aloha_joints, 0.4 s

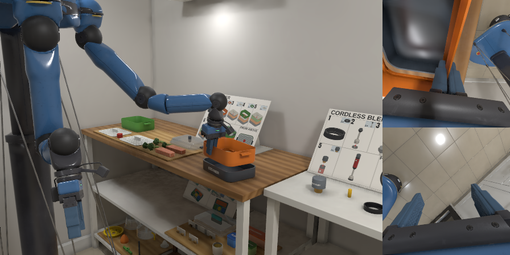R joints 57 -7 118 0 -92 105, 288 -535 84, 19 -29 -94, 27 -90 33, 94. L joints -15 41 56 -8 -105 137, 619 107 101, -12 17 -98, -83 -56 0, 7. Torso joints 790. Base. Camera 629 -1308 530, -6 97 -22, 100 7 0
[-0.254, 0.708, 0.970, -0.143, -1.836, 2.395, 0.07, 0.999, -0.114, 2.067, 0.007, -1.599, 1.834, 1.00, 0.790, 0.000, 0.000, 0.000]

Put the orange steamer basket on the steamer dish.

[-0.255, 0.707, 0.953, -0.143, -1.811, 2.400, 0.00, 0.999, -0.114, 2.068, 0.007, -1.600, 1.834, 1.00, 0.790, 0.000, 0.000, 0.000]
